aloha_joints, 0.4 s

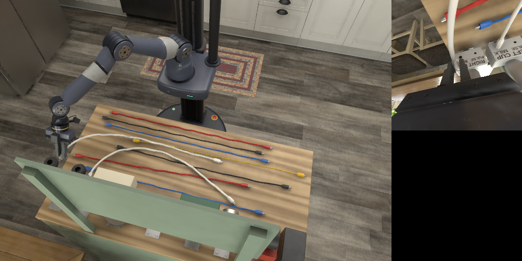R joints 33 62 44 23 48 -44, 707 -335 105, 55 0 -84, 0 100 0, 16. Torso joints 578. Base. Camera 1176 400 1288, -52 -15 -84, -26 97 -1
[0.569, 1.077, 0.764, 0.407, 0.840, -0.771, 0.14, 0.578, 0.000, 0.000, 0.000]

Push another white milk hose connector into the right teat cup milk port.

[0.554, 1.137, 0.774, 0.426, 0.772, -0.794, 0.00, 0.578, 0.000, 0.000, 0.000]
